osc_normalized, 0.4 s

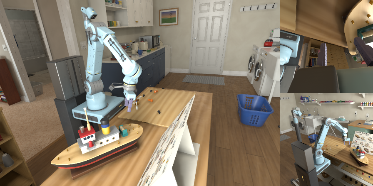R 437 -182 1008, -18 -18 -97, 65 -76 2, 61. Base. Camera 840 -836 1390, -40 83 -39, 91 41 -6

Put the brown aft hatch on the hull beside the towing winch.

[-0.163, 0.566, -0.039, 0.000, -0.010, -0.324, -0.37, 0.000, 0.000, 0.000]
